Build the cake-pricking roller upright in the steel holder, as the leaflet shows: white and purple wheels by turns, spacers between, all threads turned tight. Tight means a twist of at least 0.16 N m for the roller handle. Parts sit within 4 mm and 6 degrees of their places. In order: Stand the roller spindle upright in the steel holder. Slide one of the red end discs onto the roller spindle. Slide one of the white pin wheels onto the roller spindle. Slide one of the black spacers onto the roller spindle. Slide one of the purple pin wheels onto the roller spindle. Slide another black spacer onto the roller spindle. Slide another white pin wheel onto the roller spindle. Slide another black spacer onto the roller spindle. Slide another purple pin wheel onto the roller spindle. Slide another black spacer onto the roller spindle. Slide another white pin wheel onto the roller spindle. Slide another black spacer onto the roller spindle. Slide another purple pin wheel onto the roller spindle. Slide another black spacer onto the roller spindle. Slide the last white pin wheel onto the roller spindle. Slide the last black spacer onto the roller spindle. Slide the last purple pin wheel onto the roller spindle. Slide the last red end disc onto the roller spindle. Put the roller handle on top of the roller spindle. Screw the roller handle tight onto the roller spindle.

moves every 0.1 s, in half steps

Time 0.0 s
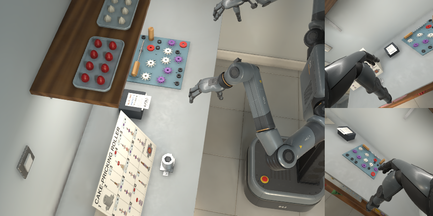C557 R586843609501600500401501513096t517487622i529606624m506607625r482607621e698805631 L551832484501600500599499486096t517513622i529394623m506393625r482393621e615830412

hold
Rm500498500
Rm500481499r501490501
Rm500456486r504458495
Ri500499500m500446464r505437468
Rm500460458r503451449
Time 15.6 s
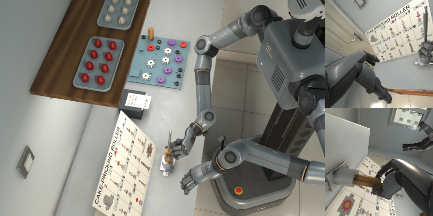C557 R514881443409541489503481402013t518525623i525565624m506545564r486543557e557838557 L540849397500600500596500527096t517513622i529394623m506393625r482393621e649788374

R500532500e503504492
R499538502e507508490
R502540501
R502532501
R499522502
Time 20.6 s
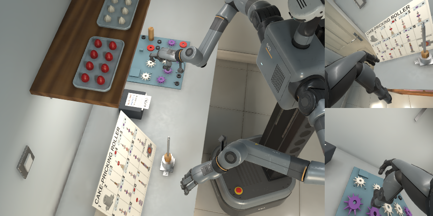C557 R502889575465593513420464548030t517515608i527578608m506544575r487540567e596821618 L540849397500600500596500527096t517513622i529394623m506393625r482393621e649788374

R477506608471536488500e511462518
R477506608474536488500e509468514
R477504608474534488500e504470511
R477506608473534490500e498472509
R478506606473536490500
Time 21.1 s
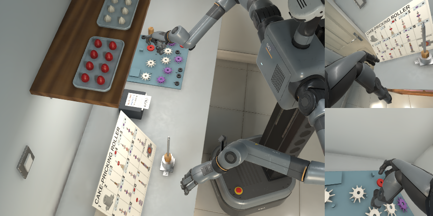C557 R496891604478597497439489578030t517515608i527578608m506544575r487540567e598812622 L540850397500600500596500527096t517513622i529394623m506393625r482393621e649788374

R479508602474534488500
R484524585478528489500
R487542560485520494500
R494550531492510497500
R500542510
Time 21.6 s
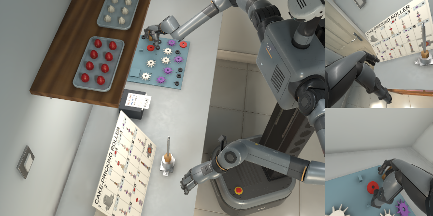C557 R493900621483597485455505589030t517515608i527578608m506544575r487540567e595815620 L540849397500600500596500527096t517513622i529394623m506393625r482393621e649788374

R500524500
R501508498
hold
hold
R503512500
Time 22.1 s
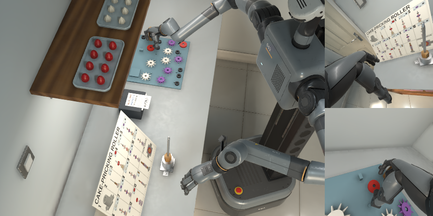C557 R493902620482597486454505589030t517515608i527578608m506544575r487540567e595817619 L540849397500600500596500527096t517513622i529394623m506393625r482393621e649788374

R503522500e496510495
R503526500e495512494
R501522498e498514493
R503524500e498516493
R501520498t500503500i500497501
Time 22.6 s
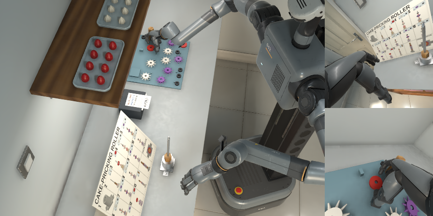C557 R494909620483597486454505589030t517515608i527578609m506544575r487540567e594821617 L540850397500600500596500527096t517513622i529394623m506393625r482393621e649788374

R500510500t500505500i500495501
R500504500
R500502500t500504500i500495500
Rt500503500i500495500
Ri500495500
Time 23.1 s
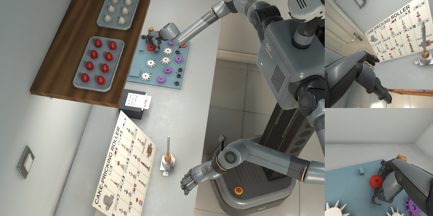C557 R493910620482597486454505589021t517520608i526571610m506544575r487540567e594822617 L540849397500600500596500527096t517513622i529394623m506393625r482393621e649788374

Rt500499499i500499499m500500499
Rt501502499i500497498m500500498r500501498
Rt501504499i500496498m500500497r500500497
Rm500500497r500500497
R500500500500502500500t500505499i499495499m500500497r500500497
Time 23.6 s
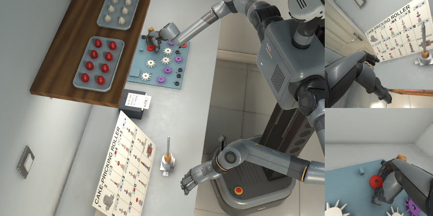C557 R494910620482597486454505589021t517520608i526570609m506544572r487540564e594822617 L540849397500600500596500527096t517513622i529394623m506393625r482393621e649788374

Rm500500497r500500497
Rm500500497r500500497
R500498500
R500488500m500500497r500500497
R500474500
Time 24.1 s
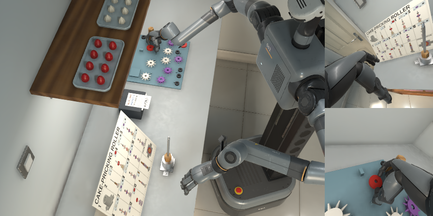C557 R493908620482597486455505589020t517521608i526570609m506544567r487540559e594821617 L540849397500600500596500527096t517513622i529394623m506393625r482393621e649788374

R500454497500498500500t501505499i499494498m500500497r500501497
R501440488
R505438456500494500500m500501498r500501499e507456518
R509446424500488500500e500462513
R509454404500484500500m500501498r500501499
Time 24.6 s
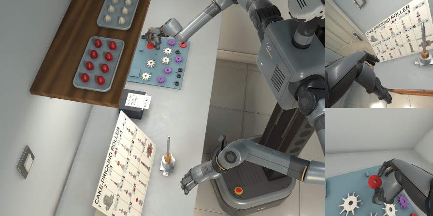C557 R495893609483597485449504586020t516521608i526569609m506545564r487542557e596812621 L540849397500600500596500527096t517513622i529394623m506393625r482393621e649788374

R510462400501482498500
R509464397501482498500
R509464397498482499500
R509464397498482499500e482502494
R509464397500484500500e477508490
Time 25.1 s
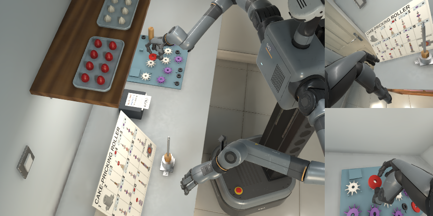C557 R497883581486598483436504577020t516521608i526569609m506545563r486542556e593812620 L540849397500600500596500527096t517513622i529394623m506393625r482393621e649788374

R509464397500484500500e475516486
R511464396498482499500e473522482
R511464396498482499500e468522479
R511464396500482500500e462524474
R509464397500484500500e458528469
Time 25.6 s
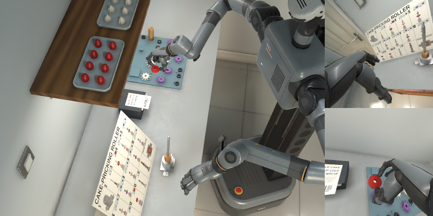C557 R500874552489598481424504565020t516521608i526569609m506545563r486542556e585817615 L540849397500600500596500527096t517513622i529394623m506393625r482393621e649788374

R509464397498484499500e456532462
R509464397498482499500e455528459
R511464398500482500500e452526454
R514464398500482500500e451526449
R515464399498484499500t502505498r500501500e449522445
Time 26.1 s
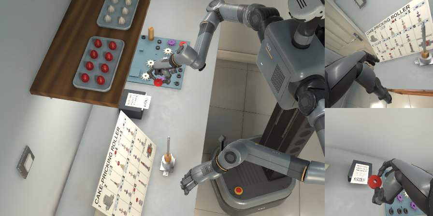C557 R503864524492598479415504553020t516521608i526569609m506545563r486542556e572825603 L540849397500600500596500527096t517513622i529394623m506393625r482393621e649788374

R515464396498484499500e448518439
R515464396500482500500
R517464398500482500500
R519462397497482500500
R520462400497482500500e456500425
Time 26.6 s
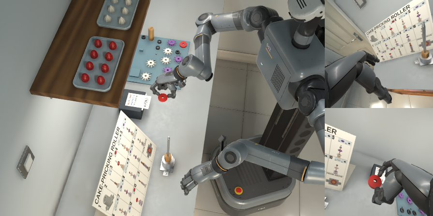C557 R508854496496597478408505538020t517521608i526569610m506545563r486543556e559829584 L540849397500600500596500527096t517513622i529394623m506393625r482393621e649788374

R520462400500482500500e456492422
R520462400500482500500e461490419
R521464398498482499500e466488415
R521464401498484499500e472484417
R520464403498484499500e477480418
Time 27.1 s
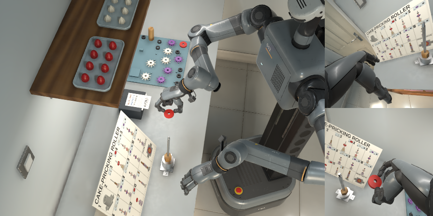C557 R514844469500597478403505523020t517521608i526569610m506545563r486543556e549826562 L540849397500600500596500527096t517513622i529394623m506393625r482393621e649788374

R512474414499488502500
R503484425499492502500
R497494440
R494500458
R495502476
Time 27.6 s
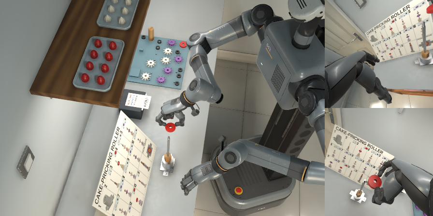C557 R514841452501597478402505518020t517521608i526569610m506545563r486543556e546822546 L540850397500600500596500527096t517513622i529394623m506393625r482393621e649788374

hold
hold
R500498503
hold
hold
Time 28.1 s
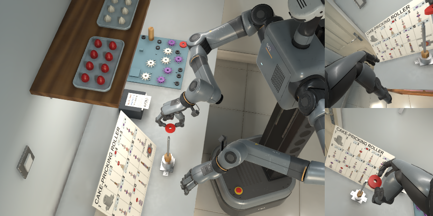C557 R514841452500597477402505518020t517521608i526569610m506545563r486543556e546822545 L540849397500600500596500527096t517513622i529394623m506393625r482393621e649788374

R498502483502500504500
R496506469504500508500
R497510468504500508500
R497516478504500505500
R498522489
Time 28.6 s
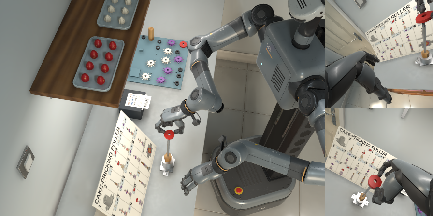C557 R513844445495598481402499518020t517521608i526569610m506545563r486543556e546821539 L540850396500600500596500527096t517513622i529394623m506393625r482393621e649788374

R498524499
R500528503e501504506
R500528500
R500528500
R500534500
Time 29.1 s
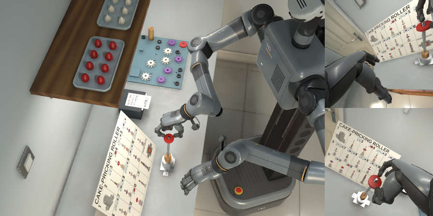C557 R513852445495598480402499518020t517521608i526569610m506545563r486543556e547822540 L540849397500600500596500527096t517513622i529394623m506393625r482393621e649788374

R500544500
R502556501497500500500
R502566501
R499572502e511520508
R500576500e511518506
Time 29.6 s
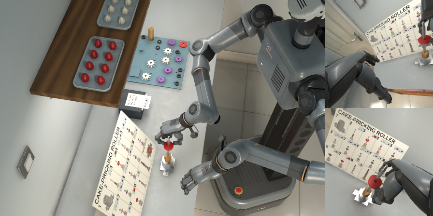C557 R513869446495598479402499517020t517521608i526569610m506545563r486543556e550828542 L540849397500600500596500527096t517513622i529394623m506393625r482393621e649788374

R500578500e513522502
R500576500e514522501
R500568500
R500550500
R500534503t501504499i499496499
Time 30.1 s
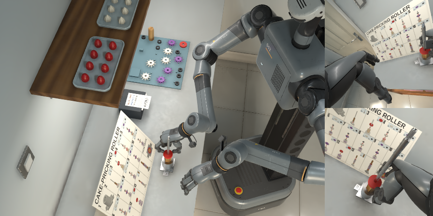C557 R513886446495598479402499517020t517521608i526569610m506545563r486543556e554833541 L540849397500600500596500527096t517513622i529394623m506393625r482393621e649788374

R502516501t501501500i500499500
Rt500499500i500501500
R500500500t500498500
Rt500497500i500503500
Rt500493500i501508499m500499505r500498504
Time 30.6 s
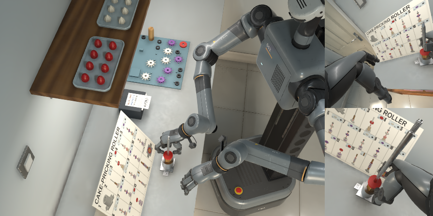C557 R513887446495598479402499517024t517519608i526572610m506545563r486543557e554834541 L540849397500600500596500527096t517513622i529394623m506393625r482393621e649788374

Rt500495500m500498507r500497506
Rm500499508r500498507
Rm500500506r500499506
R500494503m500501504
R503482512m500500503r500500502
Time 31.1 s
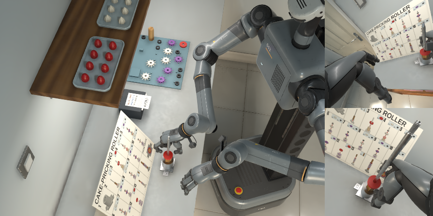C557 R513886446495598479402499517030t517514608i527578609m506544573r487540566e554834542 L540849397500600500596500527096t517513622i529394623m506393625r482393621e649788374

R504474531r500500501
R509478559m500500501e492498561
R509486582500502500500t500504499i500496500e496500582
R503494597i500496499m500500499e503500592
R495500604500502500500t500500499i500499500m500501500e510496597
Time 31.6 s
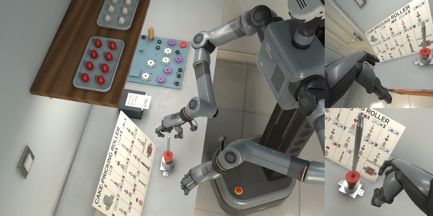C557 R515882465495598479402499518025t517517607i527575608m506544574r487540566e553834559 L540849397500600500596500527096t517513622i529394623m506393625r482393621e650788374

R487506605500504497500t500502500i500498500m500501500e515490596
R483508607500506497500t501508499i500492498m500500498r500500498e519486594
R483508607t500501500i500499500m500499500r500500501e523480592
R481508608500504500500r500500501e527474590
R481508608501506498500e531470586
